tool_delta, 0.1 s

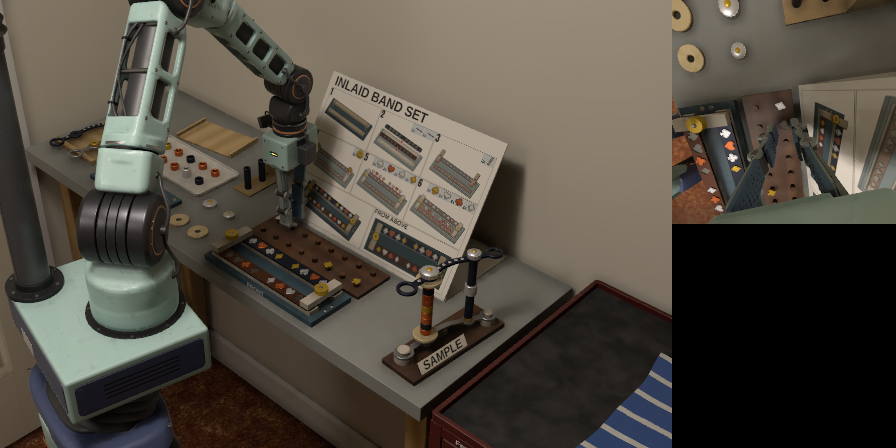R -87 1045 1583, 0 100 0, 60 0 80, 24. Base. Camera 1093, 0 56 83, 100 0 0

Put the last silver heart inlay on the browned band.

R500500504500500501500 B500500500
